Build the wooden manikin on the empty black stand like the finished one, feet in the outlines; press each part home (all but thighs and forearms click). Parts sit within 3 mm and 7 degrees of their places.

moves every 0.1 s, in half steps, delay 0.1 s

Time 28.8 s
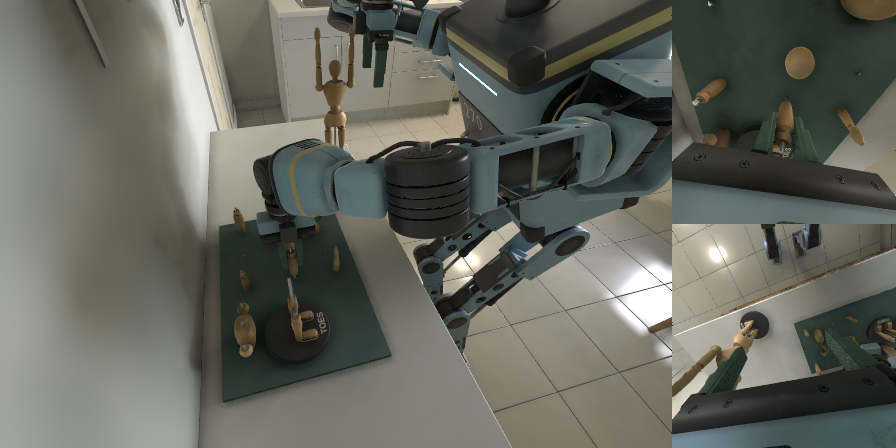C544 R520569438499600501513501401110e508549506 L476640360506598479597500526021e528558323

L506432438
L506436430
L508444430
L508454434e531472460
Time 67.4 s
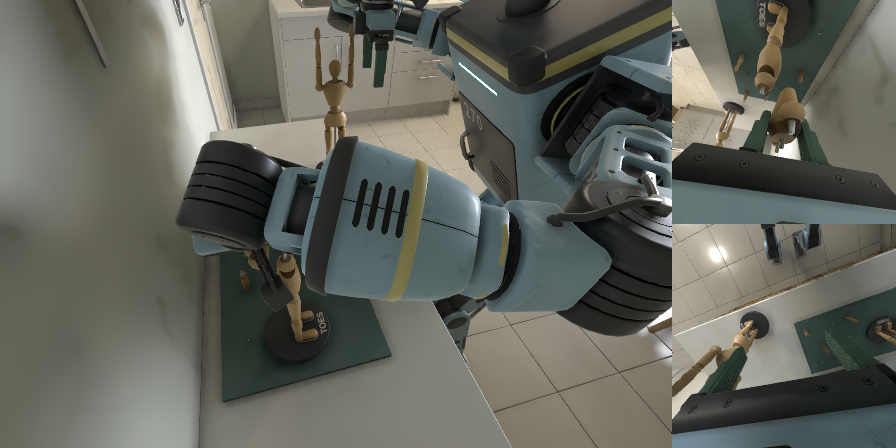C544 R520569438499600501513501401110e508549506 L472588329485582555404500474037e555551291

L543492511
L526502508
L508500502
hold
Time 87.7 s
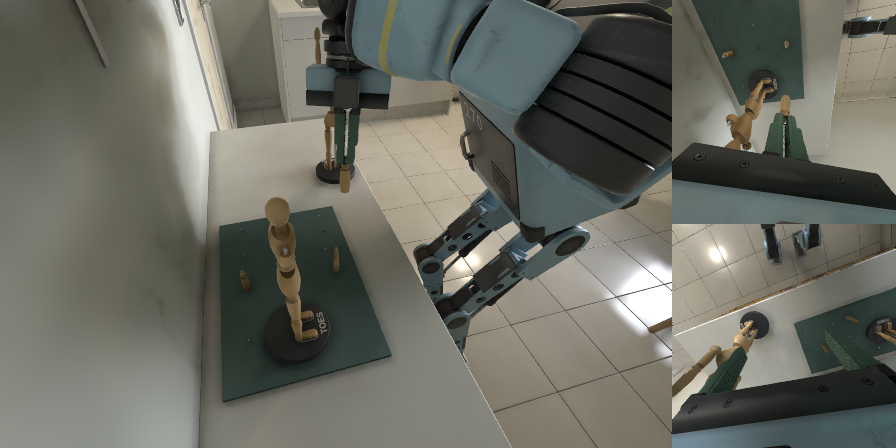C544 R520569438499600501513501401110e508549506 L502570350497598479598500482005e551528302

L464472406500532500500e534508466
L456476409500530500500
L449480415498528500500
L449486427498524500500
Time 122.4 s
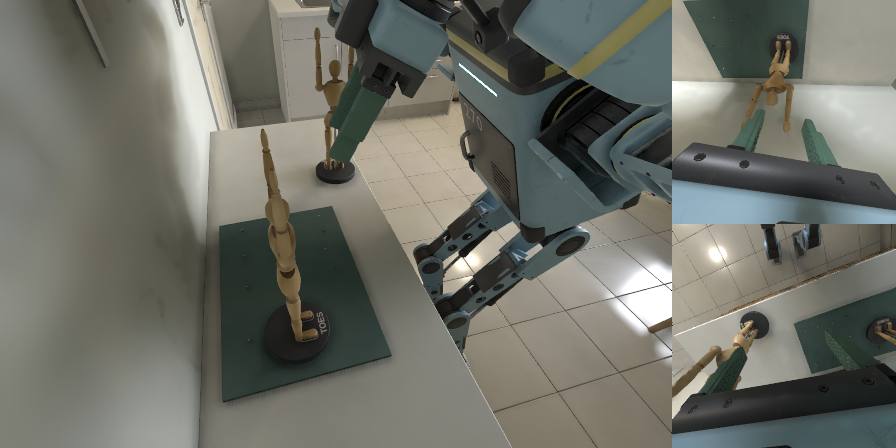C544 R520569438499600501513501401110e508549506 L504546324459591499501500400060e580534282

L526516506
hold
hold
L500500500
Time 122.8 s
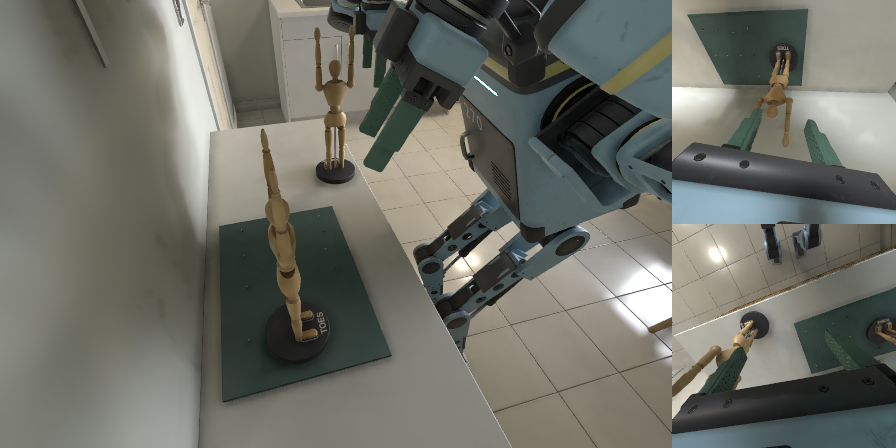C544 R520569438499600501513501401110e508549506 L508548325459591500501500400060e582535281

hold
hold
hold
hold
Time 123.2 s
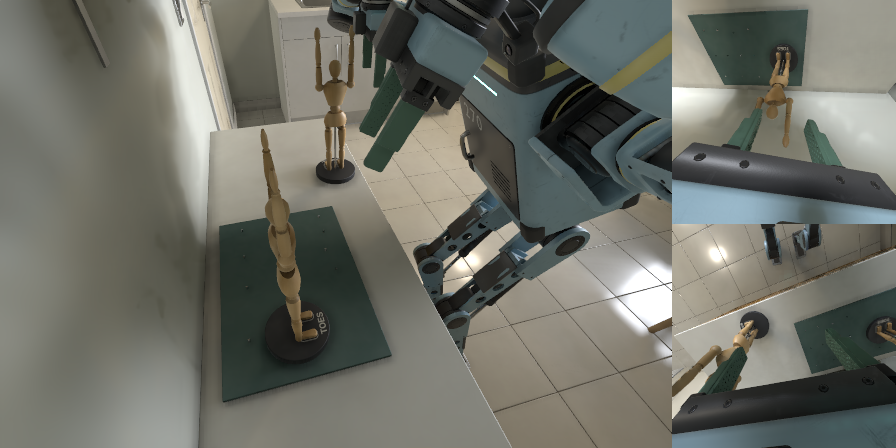C544 R520569438499600501513501401110e508549506 L508548325459591500501500400060e582535281

hold
hold
hold
hold
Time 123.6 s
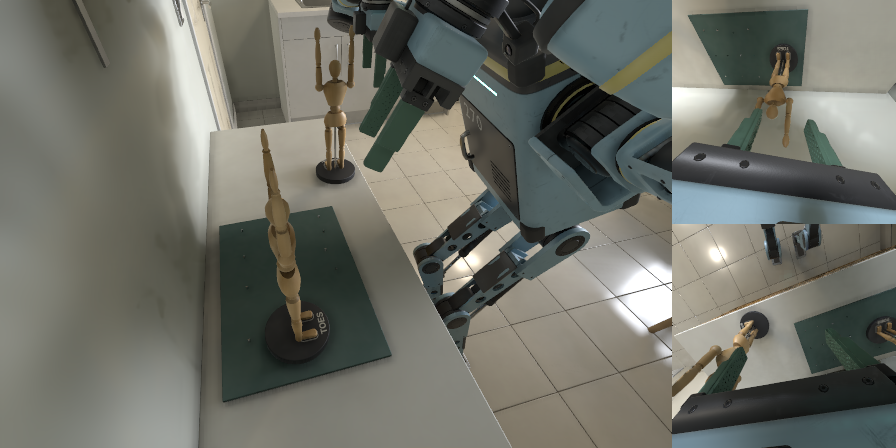C544 R520569438499600501513501401110e508549506 L508548325459591500501500400060e582535281

done
